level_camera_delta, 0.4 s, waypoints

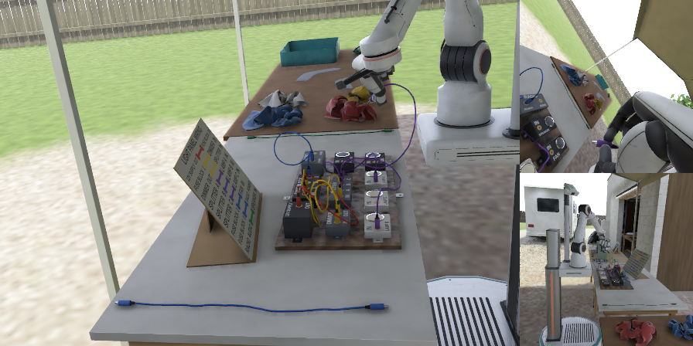R 286 397 1520, 30 85 44, -19 -40 90, 0, tips 25 53 155, 26 80 156, 9 64 89, -14 61 79, -31 59 72. Base. Camera 687, -4 36 93, 99 11 0

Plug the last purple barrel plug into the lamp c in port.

R493550454498452482500t501509496i501490495m500500500r500501499l501500500 B500500500
